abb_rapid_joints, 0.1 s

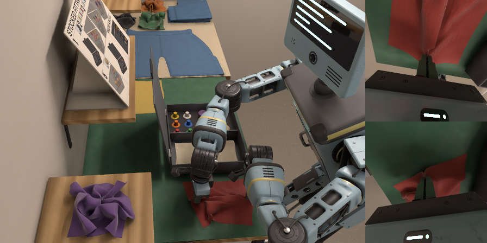R joints 113 -10 -93 59 -97 84 -112, 529 115 30, 4 0 -100, 4 -100 0, 2. L joints 109 37 -92 134 77 -90 97, 341 119 36, 1 0 -100, -1 -100 0, 2. Torso joints 375. Base. Camera 701 902 1126, -10 -73 -67, -99 10 3
T_ROB_R: MoveAbsJ [112.6,-10.3,-93.0,59.5,-96.8,84.3,-112.0], vmax, fine, tool0;
T_ROB_R: g_MoveTo 2.5;
T_ROB_L: MoveAbsJ [108.6,36.8,-92.3,133.9,77.2,-89.6,96.8], vmax, fine, tool0;
T_ROB_L: g_MoveTo 2.5;
Set_torso [375.5];
Set_base [0.0,0.0,0.0];

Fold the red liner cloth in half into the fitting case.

T_ROB_R: MoveAbsJ [114.2,-10.6,-91.9,58.8,-95.8,85.9,-112.0], vmax, fine, tool0;
T_ROB_R: g_MoveTo 3.4;
T_ROB_L: MoveAbsJ [110.6,36.8,-90.7,134.3,80.4,-90.6,96.9], vmax, fine, tool0;
T_ROB_L: g_MoveTo 3.2;
Set_base [0.0,0.2,0.0];
